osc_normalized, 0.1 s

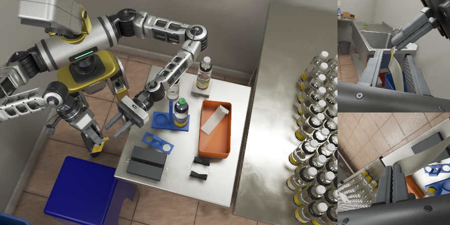R 492 -92 387, 56 22 -80, -73 -31 -60, 1. L 480 -33 376, 33 -94 0, -94 -33 1, 34. Base. Camera 932 -62 1393, -38 20 -90, 47 88 0

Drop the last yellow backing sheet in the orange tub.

[0.000, 0.001, 0.000, 0.000, 0.000, -0.020, 1.00, 0.004, 0.001, 0.000, 0.000, 0.000, 0.000, 0.38, 0.000, 0.000, 0.000]
